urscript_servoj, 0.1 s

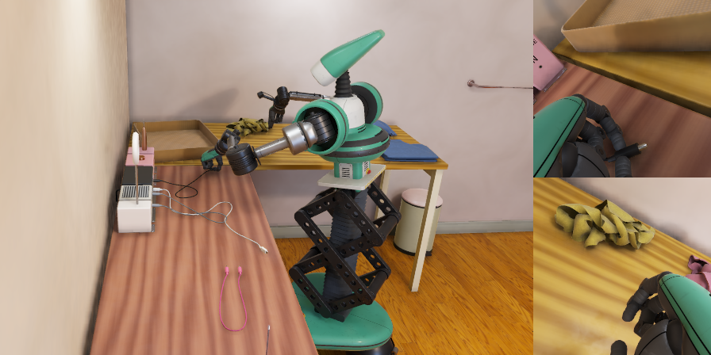R joints 70 63 -62 116 41 -99 106, 528 -311 131, 14 8 -99, 50 -86 0, 12, tips 17 28 106, 18 66 108, 6 44 74, -10 40 66, -21 39 59. L joints 68 37 -76 95 33 -64 76, 592 84 7, 3 -18 -98, -99 -14 0, 0, tips 17 -35 106, 20 -56 108, 7 -45 62, -10 -42 57, -22 -41 51. Torso joints 216. Base. Camera -614 1887 893, 42 -82 -38, -87 -48 7
servoj([1.2142, 1.1051, -1.0808, 2.0217, 0.7081, -1.7257, 1.8533]) # right
rq_move(224) # right
set_thumb([0.017, 0.028, 0.106]) # right
set_index([0.018, 0.066, 0.108]) # right
set_middle([0.006, 0.044, 0.074]) # right
set_ring([-0.010, 0.040, 0.066]) # right
set_little([-0.021, 0.039, 0.059]) # right
servoj([1.1826, 0.6379, -1.3226, 1.6494, 0.5738, -1.1177, 1.3215]) # left
rq_move(254) # left
set_thumb([0.017, -0.035, 0.106]) # left
set_index([0.020, -0.056, 0.108]) # left
set_middle([0.007, -0.045, 0.062]) # left
set_ring([-0.010, -0.042, 0.057]) # left
set_little([-0.022, -0.041, 0.051]) # left
set_torso([0.216])
set_base([0.000, 0.000, 0.0000])

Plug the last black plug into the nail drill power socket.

servoj([1.2140, 1.1052, -1.0811, 2.0209, 0.7080, -1.7247, 1.8530]) # right
rq_move(225) # right
set_index([0.017, 0.066, 0.108]) # right
servoj([1.2090, 0.6214, -1.2913, 1.6555, 0.6106, -1.2264, 1.3669]) # left
rq_move(255) # left
set_thumb([0.018, -0.038, 0.105]) # left
set_index([0.020, -0.052, 0.106]) # left
set_middle([0.007, -0.045, 0.063]) # left
set_ring([-0.011, -0.042, 0.056]) # left
set_little([-0.021, -0.041, 0.051]) # left
set_base([0.000, 0.000, -0.0003])
